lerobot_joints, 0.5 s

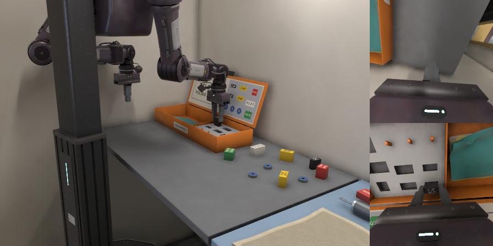R joints 14 -8 -16 70 36 -83 -3, 507 -102 876, 1 0 -100, 24 97 0, 37. L joints -37 13 -15 130 38 -91 67, 256 222 951, 0 0 -100, -100 9 0, 0. Torso joints 912. Base. Camera -625 -993 1278, 69 67 -29, 70 -72 1
{"right_j1.pos": 13.6, "right_j2.pos": -8.3, "right_j3.pos": -16.3, "right_j4.pos": 70.0, "right_j5.pos": 35.6, "right_j6.pos": -83.2, "right_j7.pos": -3.5, "right_grip.pos": 33, "left_j1.pos": -37.5, "left_j2.pos": 13.2, "left_j3.pos": -15.0, "left_j4.pos": 130.4, "left_j5.pos": 37.5, "left_j6.pos": -90.8, "left_j7.pos": 67.3, "left_grip.pos": 0, "t1.pos": 912.0, "forward.pos": 0.0, "left.pos": 0.0, "turn_left.pos": 0.0}

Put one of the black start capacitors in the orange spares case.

{"right_j1.pos": 13.4, "right_j2.pos": -8.1, "right_j3.pos": -15.7, "right_j4.pos": 69.3, "right_j5.pos": 31.5, "right_j6.pos": -82.4, "right_j7.pos": 0.0, "right_grip.pos": 32, "left_j1.pos": -37.3, "left_j2.pos": 13.1, "left_j3.pos": -14.9, "left_j4.pos": 130.3, "left_j5.pos": 37.5, "left_j6.pos": -90.9, "left_j7.pos": 67.3, "left_grip.pos": 3, "t1.pos": 912.1, "forward.pos": -0.1, "left.pos": 0.0, "turn_left.pos": 0.0}
